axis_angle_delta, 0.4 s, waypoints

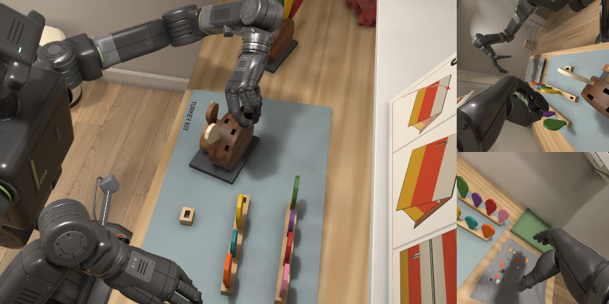R 464 -302 292, 0 0 -100, 100 0 0, 96, tips 15 -12 123, 21 106 124, 4 106 125, -13 107 122, -28 104 102. L 542 144 261, 37 -33 -87, 53 84 -9, 25, tips 18 -25 125, 22 -66 125, 5 -64 125, -10 -40 66, -21 -39 59. Base. Camera 634 -600 1073, -12 61 -78, 98 19 0

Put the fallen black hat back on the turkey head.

right position: 0.0 0.0 0.0
left position: -3.9 3.4 7.7; rotation: -0.42 -0.79 -0.45 26.5; gripper: 1.0; thumb: 0.0 -0.8 -0.1; index: 0.0 0.4 -0.1; middle: 0.0 0.4 -0.2; ring: 0.0 0.0 0.0; little: 0.0 0.0 0.0
base: 0.0 0.0 0.0
